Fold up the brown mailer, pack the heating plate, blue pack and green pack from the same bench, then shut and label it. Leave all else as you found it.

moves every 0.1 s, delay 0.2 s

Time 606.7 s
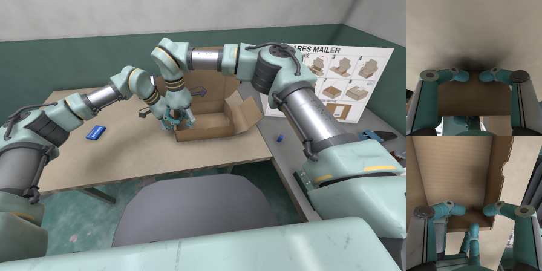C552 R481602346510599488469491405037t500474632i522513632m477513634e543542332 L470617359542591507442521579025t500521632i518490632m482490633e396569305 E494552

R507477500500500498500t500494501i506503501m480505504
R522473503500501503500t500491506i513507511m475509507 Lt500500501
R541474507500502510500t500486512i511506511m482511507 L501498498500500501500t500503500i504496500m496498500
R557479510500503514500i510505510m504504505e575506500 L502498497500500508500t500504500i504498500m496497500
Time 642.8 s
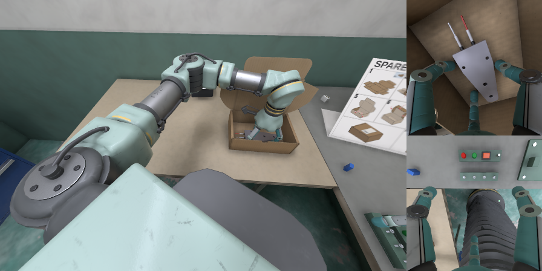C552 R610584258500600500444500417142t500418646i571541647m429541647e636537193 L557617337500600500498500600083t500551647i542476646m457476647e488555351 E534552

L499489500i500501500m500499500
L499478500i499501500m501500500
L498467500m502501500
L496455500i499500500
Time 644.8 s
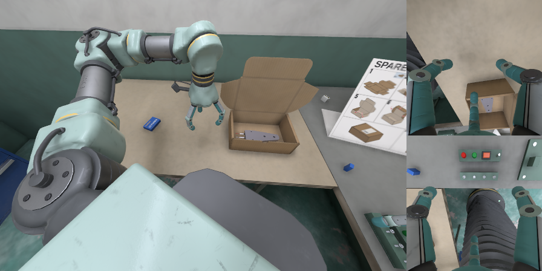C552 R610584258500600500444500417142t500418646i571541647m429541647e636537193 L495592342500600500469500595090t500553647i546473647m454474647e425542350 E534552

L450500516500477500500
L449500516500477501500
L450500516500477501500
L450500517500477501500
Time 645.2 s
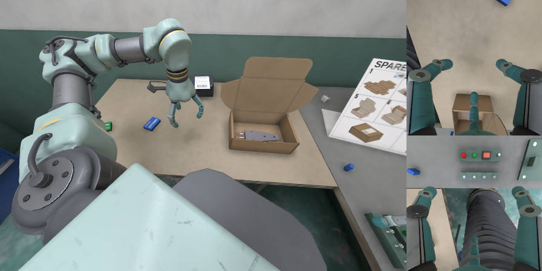C552 R611584258500600500444500417142t500418646i571541647m429541647e636537193 L475593348500600500441500581090t500553647i546473647m454474647e408545342 E534552

L450500516500477500500
L450501516500477500500
L450500516500477500500
L450500516500477501500
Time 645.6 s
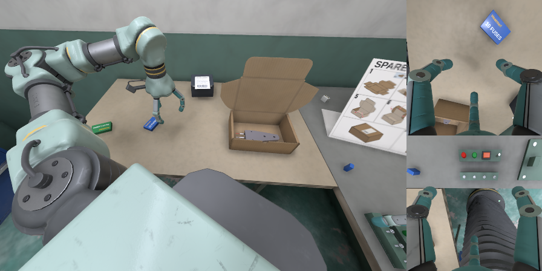C552 R611584258500600500444500417142t500418646i571541647m429541647e636537193 L458593354501600500421501561090t500553647i546473647m454474647e394547331 E534552

L452500516500478501500
L466500510500485501500
hold
hold
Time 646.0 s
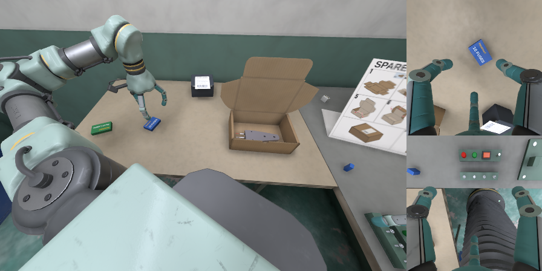C552 R611584258500600500444500417142t500418646i571541647m429541647e637537193 L443594359500600499409501542090t500553647i546473647m454474647e386550322 E534552

hold
hold
L500511498
L500524498
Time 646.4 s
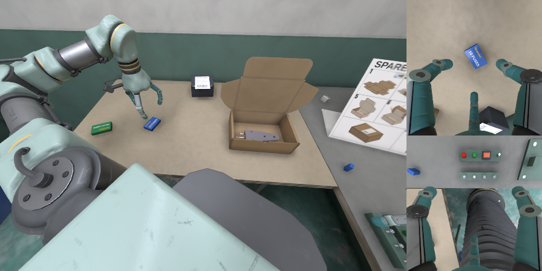C552 R611584258500600500444500417142t500418646i571541647m429541647e636537193 L443594359500600500409500541090t500553647i546473647m454474647e385550322 E534552

L499534497500499500500
L499536497
L499537497
L500538498t500499500
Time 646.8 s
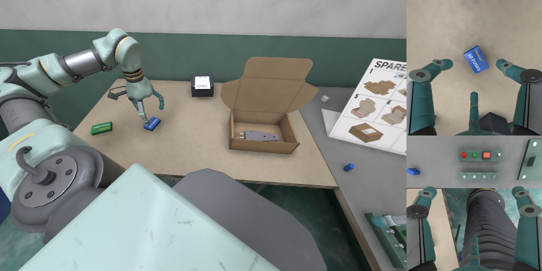C552 R611584258500600500444500417142t500418646i571541647m429541647e637537193 L443604359500600499409500541090t500553647i546473647m454474647e384551321 E534552

L500532498t500494500i493504500m507504500
L500524499t500497500i497502500m502501500
L499513499
L499506500t500490499i489507498m511507498
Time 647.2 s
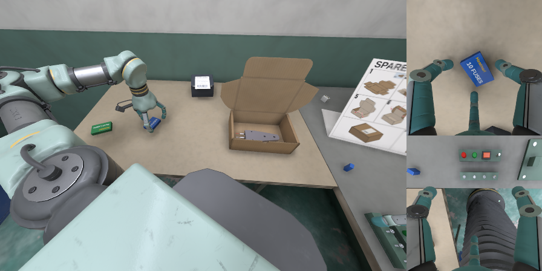C552 R611584258500600500444500417142t500418646i571541647m429541647e637537193 L442616359500600499409500540082t500550647i542476647m458476647e384552320 E534552

L498502500t500497500i497502500m503502500
L498500500t500492499i490506498m510506498
Lt500501500i503498500m498498500
Lm497498500
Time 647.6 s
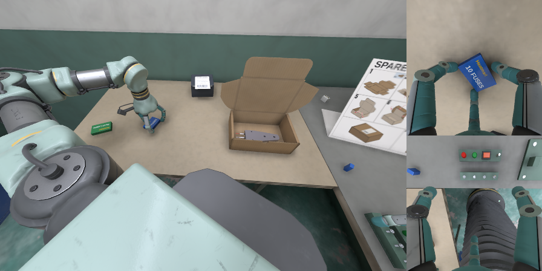C552 R611584258500600500444500417142t500418646i571541647m429541647e636537193 L442618359500600500409500541069t500544646i536479646m463479646e384552320 E534552

Lt500497501i497501501m502502501
Lt500489501i490506501m509506501
Lt500488500
Lt500497499i496502499m505503499
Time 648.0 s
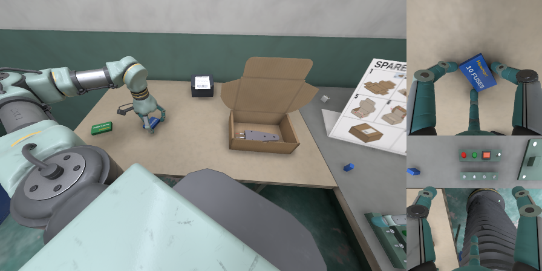C552 R611584258500600500444500417142t500418646i571541647m429541647e637537193 L442618359500600500409500540063t500540647i533481647m466480647e384552320 E534552

Lt500486495i483510493m517511493
Lt500474489i470519484m530518484
Lt500468486i468522481m532521481
Lt500467486i480521487m520520488
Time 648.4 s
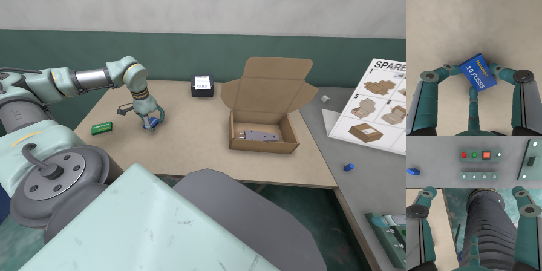C552 R611584258500600500444500417142t500418646i571541647m429541647e637537193 L442618359500600500409500540045t500538646i520483643m479483643e384552320 E534552

Lt500465486i483520487m517519488
Lt500468488i488518491m512518492
Lt500470490i491516493m509516494
Lt500473492i495515496m504515496
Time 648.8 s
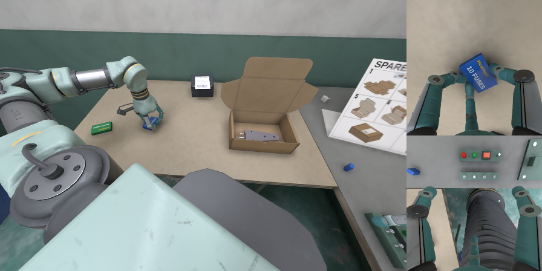C552 R611584258500600500444500417142t500418646i571541647m429541647e637537193 L442618359500600500409500540034t500538646i508483640m492483640e384552320 E534552

Lt500477493i499513497m501513497
Lt500480494i502511499m497511499
L499499499t500483496i505509501m494509501
Lt500485496i507508501m493508501
Lt500486497i508507502m492507502
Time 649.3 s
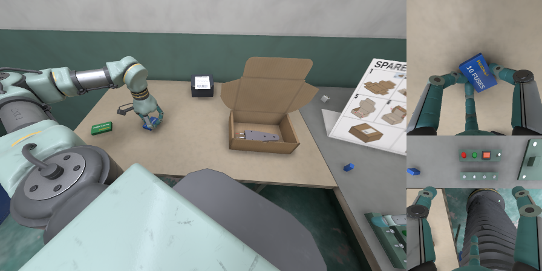C552 R611584258500600500444500417142t500418646i571541647m429541647e637537193 L442618359500600500409500540035t500538647i509483641m490483641e384552320 E534552

Lt500486497i508507502
hold
Lt500484496i500509499m500509499
Li499509498m501509498
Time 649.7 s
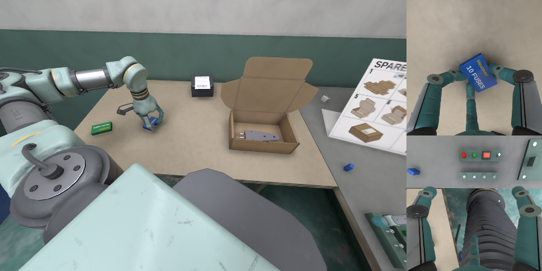C552 R611584258500600500444500417142t500418646i571541647m429541647e636537193 L442618359500600500409500540040t500538647i514482643m485482643e384552320 E534552

L499497499
L499493499m500508499
L500482499i500508499
L500468499
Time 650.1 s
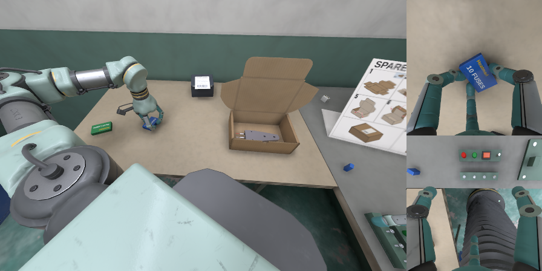C552 R611584258500600500444500417142t500418646i571541647m429541647e637537193 L441617359500600500409500540039t500538647i514483643m486483643e384552320 E534552

L500457499
L500451499
L500450499
L501450499
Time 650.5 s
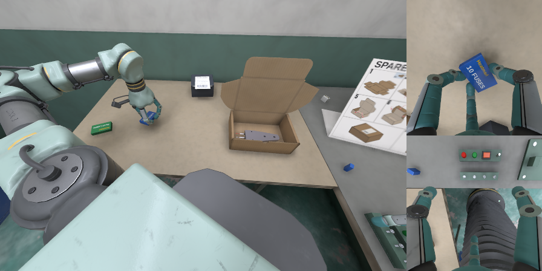C552 R611584258500600500444500417142t500418646i571541647m429541647e637537193 L441605359500600500409500540039t500538647i514483643m486483643e383551319 E534552

L500460499500500500500
L500475499
Lt500485496i500507499m500507499
L500497499
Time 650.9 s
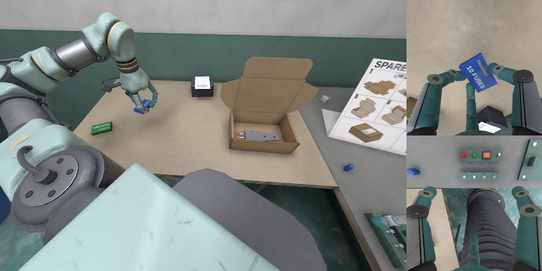C552 R611584258500600500444500417142t500418646i571541647m429541647e636537193 L442590359500600500409500540039t500538647i514483643m486483643e385550321 E534552

hold
hold
L515499494500508500500
L531499489500516500500
L544499485500522500500i499506498m501506498
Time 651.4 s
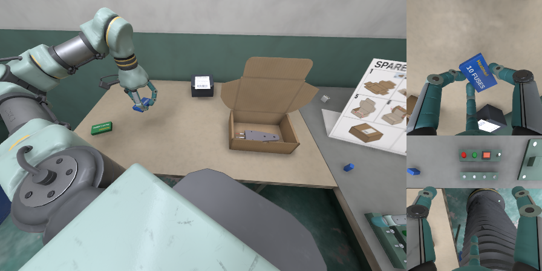C552 R611584258500600500444500417142t500418646i571541647m429541647e637537193 L442590359500600500409500542039t500538647i514483643m486483643e385549322 E534552

L546498483500523500500
L546498483500523500500
L545498483500523500500t500484496i498507499m502507499
L545499484500523500500t500482495i497508498m504508498
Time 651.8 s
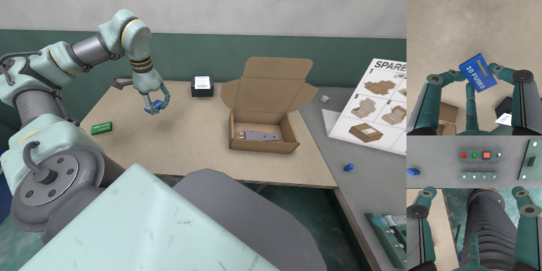C552 R611584258500600500444500417142t500418646i571541647m429541647e636537193 L458590354500600500424500565040t500538647i514482642m486482642e394548331 E534552

L545499484500523499500i496509497
L546499484500523499500t500483496i497509498
L545498483500523499500t500484496i501510499m499510499
L545498484500523500500t500485496i502509499m498509499e544494525
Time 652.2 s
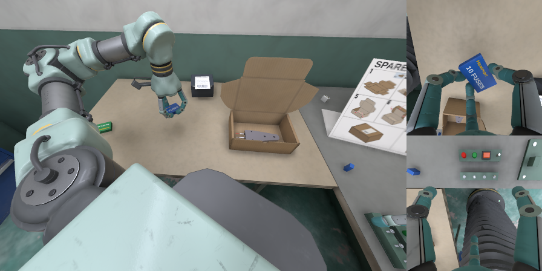C552 R611584258500600500444500417142t500418646i571541647m429541647e636537193 L474590348500600500445500583039t500537647i513482642m486482642e406548341 E534552

L545498484500523500500t500486496i503509500m497509500e545493523
L545499484500523500500t500487496i503508500m496508500
L546499484500523499500
L548499486500521499500m497508500
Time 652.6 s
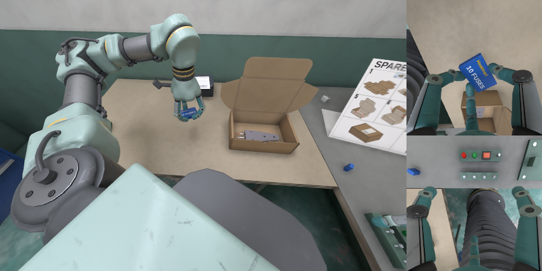C552 R611584258500600500444500417142t500418646i571541647m429541647e636537193 L490590343499600500470500595040t500538647i514482643m486482643e422546349 E534552

L551499488500518499500t500484496i501509499m499508499
L555500492500513500500t500483495i500510498m501509498
L559501495500509500500
L561501497500507500500m500509499
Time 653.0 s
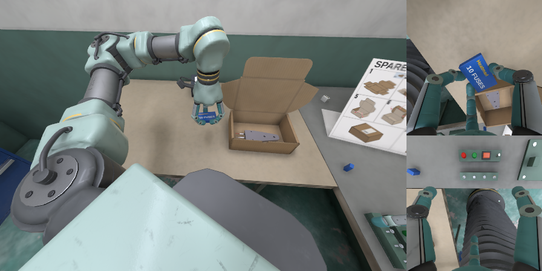C552 R610584258500600500444500417142t500418646i571541647m429541647e636537193 L510590339500600500494500600039t500538647i514483642m486483642e441544355 E534552

L562501497500506499500i499510498
L562501497500506499500t500482495m501510498
L561501497500506499500
L561502498501506499500
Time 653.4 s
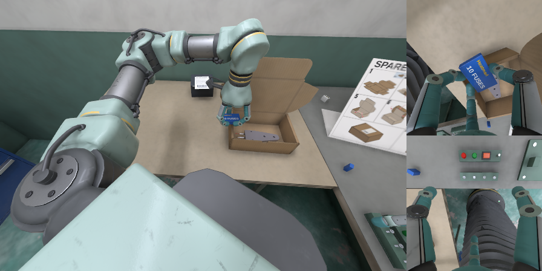C552 R610584258500600500444500417142t500418646i571541647m429541647e636537193 L532591338499600499502501600039t500538647i514483642m486483642e462543356 E534552

L558504498501506499500
L549513498501505499500
L537524498500504499500t500483495i500509499m500509499
L521540499
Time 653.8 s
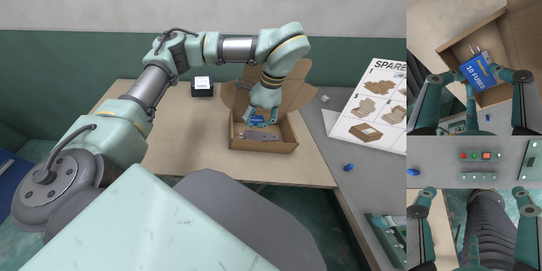C552 R610584258500600500444500417142t500418646i571541647m429541647e636537193 L550593337499600500508500600039t500538647i514483642m486483642e482543352 E534552

L509549500
L502545500
L499533500
L499520499
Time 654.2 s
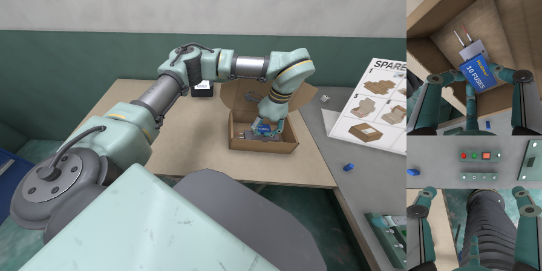C552 R610584258500600500444500417142t500418646i571541647m429541647e636537193 L556609337500600499510501600039t500538647i514483643m486483642e487553351 E534552

L498512499
hold
hold
hold
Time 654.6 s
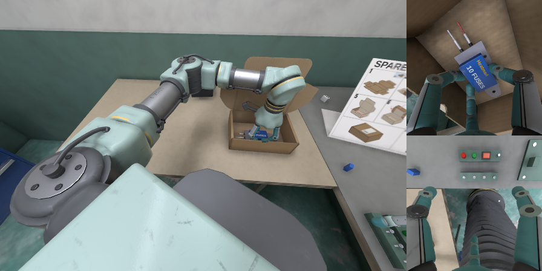C552 R610584257500600500444500417142t500418646i571541647m429541647e636537193 L556614337500600500510500600039t500538647i514483643m486483642e487557351 E534552

L499500500t500492498i500504499m500504499
Lt500501500i499500500m501500500
Lt500502500i501499500m499499500
Li502500500m498500500
Li502500500m498500500
Lt500502500i503499500m497499500
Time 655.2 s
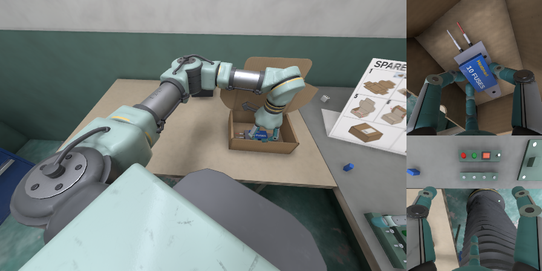C552 R610584258500600500444500417142t500418646i571541647m429541647e636537193 L556615337500600500510500600042t500540647i514481643m486481643e487557351 E534552

Lt500504500i505498501m495498501
Lt500504500
Lt500504500i502499500m498499500
Lt500501500
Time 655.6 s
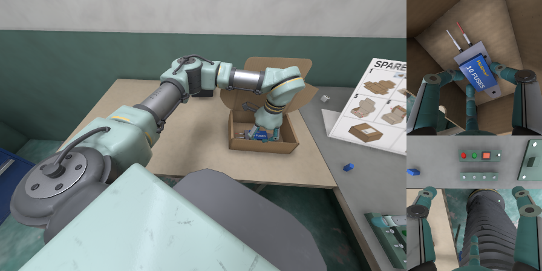C552 R610584258500600500444500417142t500418646i571541647m429541647e636537193 L556615337500600500510500600050t500543647i518480643m481480643e487557351 E534552

Lt500503500i511498502m489498502
Lt500499500i514498503m486498503
Lt500497500i514499503m487499503
Li509500502m492500502
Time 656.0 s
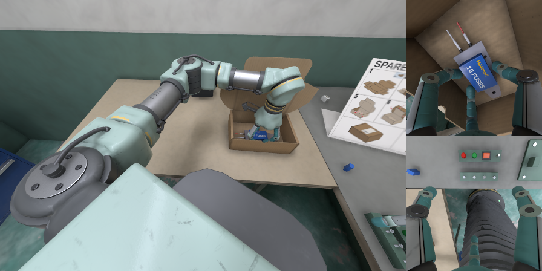C552 R610584258500600500444500417142t500418646i571541647m429541647e636537193 L556615337500600500510500600061t500546647i527478645m473478645e487557351 E534552

Lt500500499i507500501m494500501
L498497500t500501500m495500500
L498495500
L499491499
